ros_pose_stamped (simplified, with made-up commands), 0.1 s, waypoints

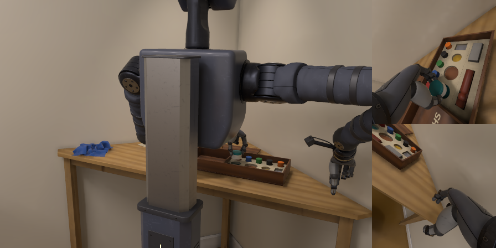R 291 -408 92, 0 0 -100, 100 0 0, 71, tips 15 4 124, 24 90 125, 6 90 125, -10 41 66, -21 39 60. L 516 3 81, 0 1 -100, -79 61 1, 37, tips 15 -20 124, 24 -72 125, 6 -71 125, -10 -43 56, -22 -42 50. Base. Camera -849 -402 550, 87 42 -24, 44 -90 1
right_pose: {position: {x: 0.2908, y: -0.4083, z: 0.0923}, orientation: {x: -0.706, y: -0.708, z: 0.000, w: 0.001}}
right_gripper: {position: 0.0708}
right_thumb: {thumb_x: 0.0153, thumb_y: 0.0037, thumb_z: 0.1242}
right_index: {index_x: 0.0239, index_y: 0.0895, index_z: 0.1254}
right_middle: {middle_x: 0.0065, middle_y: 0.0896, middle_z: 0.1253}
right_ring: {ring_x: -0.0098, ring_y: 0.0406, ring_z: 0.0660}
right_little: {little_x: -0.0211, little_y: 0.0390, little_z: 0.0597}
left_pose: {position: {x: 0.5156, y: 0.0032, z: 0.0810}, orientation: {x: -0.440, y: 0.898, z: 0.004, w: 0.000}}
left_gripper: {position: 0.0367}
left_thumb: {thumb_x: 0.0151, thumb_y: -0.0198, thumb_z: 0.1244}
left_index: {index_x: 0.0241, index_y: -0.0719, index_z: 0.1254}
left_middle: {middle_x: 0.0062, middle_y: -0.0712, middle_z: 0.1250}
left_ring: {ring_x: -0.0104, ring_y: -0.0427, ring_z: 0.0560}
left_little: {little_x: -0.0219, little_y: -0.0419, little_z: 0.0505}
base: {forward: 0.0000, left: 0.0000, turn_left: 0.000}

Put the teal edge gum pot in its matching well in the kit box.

right_pose: {position: {x: 0.2915, y: -0.4078, z: 0.0922}, orientation: {x: -0.707, y: -0.707, z: 0.000, w: 0.000}}
right_gripper: {position: 0.0702}
right_thumb: {thumb_x: 0.0154, thumb_y: 0.0024, thumb_z: 0.1242}
right_index: {index_x: 0.0239, index_y: 0.0900, index_z: 0.1254}
right_middle: {middle_x: 0.0065, middle_y: 0.0905, middle_z: 0.1253}
right_ring: {ring_x: -0.0099, ring_y: 0.0406, ring_z: 0.0660}
right_little: {little_x: -0.0208, little_y: 0.0389, little_z: 0.0597}
left_pose: {position: {x: 0.5162, y: 0.0028, z: 0.0789}, orientation: {x: -0.440, y: 0.898, z: 0.004, w: 0.000}}
left_gripper: {position: 0.0225}
left_thumb: {thumb_x: 0.0169, thumb_y: -0.0370, thumb_z: 0.1201}
left_index: {index_x: 0.0229, index_y: -0.0623, index_z: 0.1235}
left_middle: {middle_x: 0.0060, middle_y: -0.0645, middle_z: 0.1229}
left_ring: {ring_x: -0.0106, ring_y: -0.0429, ring_z: 0.0558}
left_little: {little_x: -0.0215, little_y: -0.0419, little_z: 0.0504}
base: {forward: -0.0002, left: 0.0000, turn_left: 0.000}
